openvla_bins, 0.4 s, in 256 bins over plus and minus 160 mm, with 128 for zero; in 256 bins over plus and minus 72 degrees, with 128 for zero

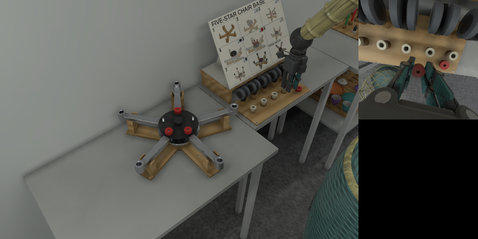R 481 -151 1460, 3 70 71, 87 -37 32, 26. Camera 1033, -4 -70 -71

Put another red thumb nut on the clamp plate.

82 121 89 126 88 87 37
